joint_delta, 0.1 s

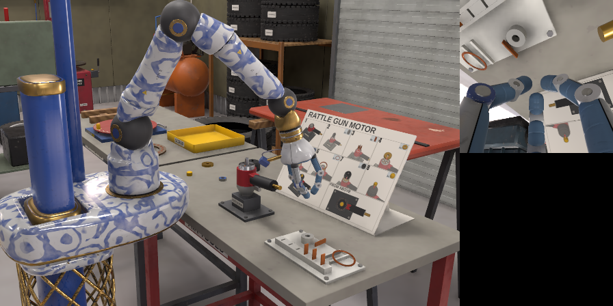R joints 73 26 41 116 -39 30 -39, 429 -304 135, 22 -21 -95, 83 55 8, 13, tips 0 -14 146, 13 7 147, -12 7 147. Torso joints 588. Base. Camera -423 -1263 637, 51 81 -30, 85 -53 0

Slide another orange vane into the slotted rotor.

R404605444345481690577500t500499500i500500500m500500500 T501 B500500500
